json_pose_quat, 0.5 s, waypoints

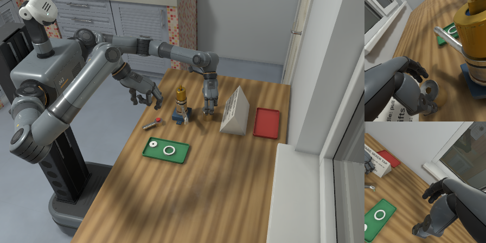R 508 -144 355, 0 0 -100, 100 0 0, 64, tips 17 6 124, 27 86 125, 6 86 125, -13 40 67. L 671 191 70, 0 -1 -100, -30 95 -1, 59, tips 17 -9 124, 27 -84 125, 6 -84 125, -13 -40 62. Base. Camera 852 -929 1077, -19 69 -70, 97 23 -4
{"right": {"position": [0.508, -0.144, 0.355], "rotation": [0.000, -0.707, -0.707, 0.000], "gripper": 0.064, "thumb": [0.017, 0.006, 0.124], "index": [0.027, 0.086, 0.125], "middle": [0.006, 0.086, 0.125], "ring": [-0.013, 0.040, 0.067]}, "left": {"position": [0.671, 0.191, 0.070], "rotation": [0.001, 0.151, -0.988, 0.003], "gripper": 0.059, "thumb": [0.017, -0.009, 0.124], "index": [0.027, -0.084, 0.125], "middle": [0.006, -0.084, 0.125], "ring": [-0.013, -0.040, 0.062]}, "base": [0.000, 0.000, 0.000]}

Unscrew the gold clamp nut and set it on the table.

{"right": {"middle": [0.006, 0.087, 0.125], "ring": [-0.013, 0.040, 0.066]}, "left": {"position": [0.601, 0.184, 0.193], "rotation": [-0.002, -0.090, -0.996, 0.001], "gripper": 0.058, "thumb": [0.017, -0.010, 0.124], "middle": [0.006, -0.085, 0.125], "ring": [-0.013, -0.040, 0.066]}}
